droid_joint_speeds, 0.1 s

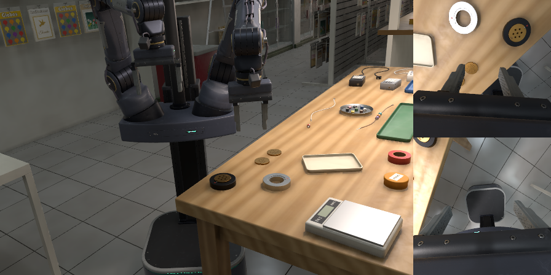R joints -43 34 -10 78 -11 81 37, 445 9 237, 0 0 -100, 0 -100 0, 110. L joints -1 35 -3 74 -20 72 6, 551 265 142, 0 0 -100, 0 -100 0, 59. Torso joints 513. Camera 1509 205 495, -93 -6 -37, -3 100 -9

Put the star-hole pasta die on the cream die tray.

[0.00, 0.00, 0.00, 0.00, 0.00, 0.00, 0.00, 0.00, -0.24, 0.50, 0.02, -0.40, 0.00, 0.00, 0.28, 0.46, 0.000]
